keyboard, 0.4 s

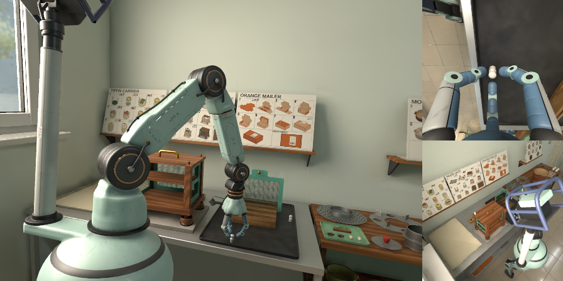R 109 492 935, 0 100 0, 71 1 70, 28, tips 0 -22 147, 19 11 147, -19 11 146. Base. Camera 533, 1 14 99, 100 -5 0

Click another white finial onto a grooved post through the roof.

> f12 x12 thumb 0 7 1 index -6 -4 0 middle 6 -2 0
